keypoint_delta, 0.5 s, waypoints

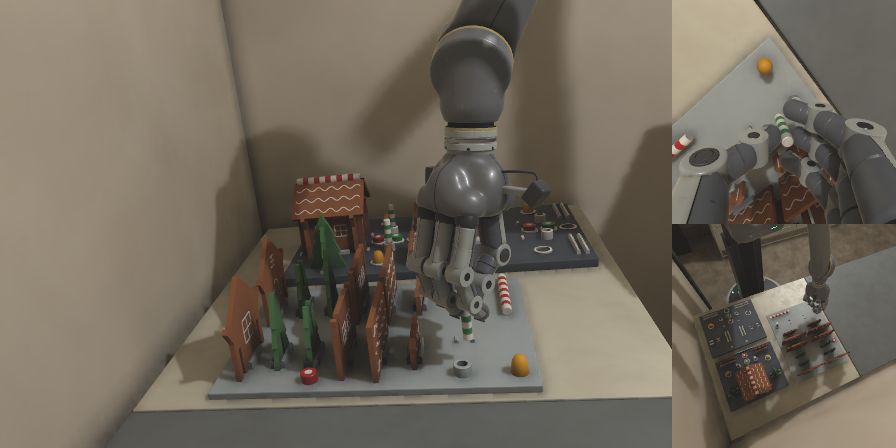R 111 347 734, -12 99 -9, -77 -15 -61, 7, tips 0 -15 176, 30 8 176, 0 16 179, -30 8 176. Base. Camera 446, -4 30 95, 99 13 0

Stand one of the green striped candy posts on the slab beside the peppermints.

R589474676494499499500501516t500506498i500500500m500491497r500500500 B500500500
